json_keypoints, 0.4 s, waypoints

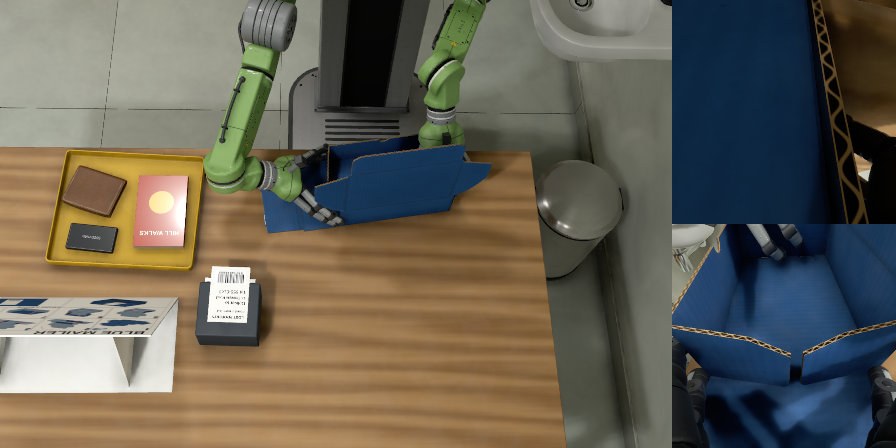R 487 -119 847, -12 87 -47, 99 13 0, 126, tips 19 -79 144, 18 94 134, -18 82 143, -18 -77 146. L 475 118 836, 58 9 -81, -16 99 0, 5, tips 19 15 129, 18 -6 128, -18 -6 129, -18 15 129. Base. Camera 1250 -186 2399, -40 4 -92, 1 100 4
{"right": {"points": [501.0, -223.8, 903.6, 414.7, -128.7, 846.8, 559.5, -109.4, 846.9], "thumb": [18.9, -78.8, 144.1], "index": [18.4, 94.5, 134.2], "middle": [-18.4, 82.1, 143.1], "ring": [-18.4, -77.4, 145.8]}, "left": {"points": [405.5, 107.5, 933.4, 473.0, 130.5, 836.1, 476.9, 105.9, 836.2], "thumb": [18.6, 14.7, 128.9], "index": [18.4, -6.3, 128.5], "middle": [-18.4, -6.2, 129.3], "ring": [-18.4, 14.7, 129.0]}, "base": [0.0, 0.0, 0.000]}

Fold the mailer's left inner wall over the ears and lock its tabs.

{"right": {"points": [502.3, -223.8, 901.4, 415.7, -128.7, 844.8, 560.5, -109.2, 844.8], "thumb": [18.7, -74.3, 146.6], "index": [19.4, 85.3, 139.6], "middle": [-18.4, 76.9, 146.1], "ring": [-18.4, -74.1, 147.2]}, "left": {"points": [405.1, 109.2, 913.0, 473.3, 130.9, 816.1, 476.7, 109.5, 816.2], "thumb": [18.6, 12.8, 129.5], "index": [18.4, -3.3, 127.9], "middle": [-18.4, -1.2, 128.3], "ring": [-18.4, 10.7, 129.0]}, "base": [-0.3, -0.2, 0.000]}
